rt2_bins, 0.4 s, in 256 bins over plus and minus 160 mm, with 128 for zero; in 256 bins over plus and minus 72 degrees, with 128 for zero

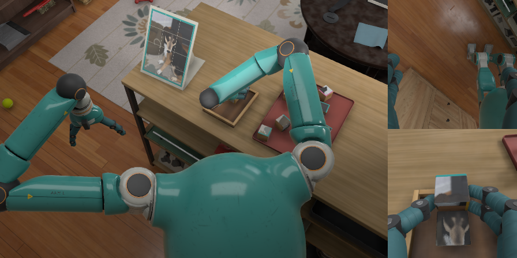R 547 -150 60, 58 -57 -59, -70 -72 0, 35, tips 0 -26 145, 12 26 146, -12 26 146. L 306 346 244, 0 0 -100, 0 -100 0, 126, tips 0 75 145, 12 -74 147, -12 -74 147. Base. Camera -303 104 1191, 52 -4 -85, -16 -99 -5

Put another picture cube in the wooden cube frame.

0 128 129 112 128 128 128 214 128 128 128 128 128 128 128 128 128 128 128 128 128 128 128 0 128 128 128 128 128 128 128 128 128 128 128 128
